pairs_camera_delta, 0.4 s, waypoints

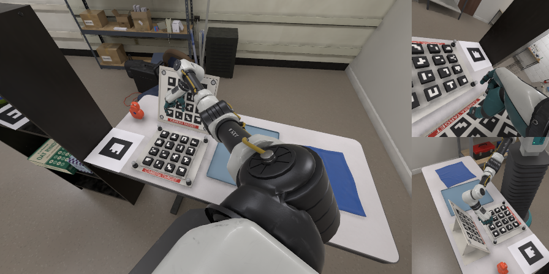R -159 -136 836, -6 59 80, -96 18 -21, 44, tips 15 6 124, 15 87 125, 6 43 74, -10 41 66, -22 39 60. Base. Head -50 51. Camera 732, 0 -62 -78

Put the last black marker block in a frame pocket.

position x=+1 y=+1 z=-1 rotation rx=+0.1 ry=+0.2 rz=+0.0 grip=-1 thumb thumb_x=+0 thumb_y=+0 thumb_z=+0 index index_x=+0 index_y=+0 index_z=+0 middle middle_x=+0 middle_y=+0 middle_z=+0 ring ring_x=+0 ring_y=+0 ring_z=+0 little little_x=+0 little_y=+0 little_z=-1 | base forward=+0 left=+0 turn_left=+0.0
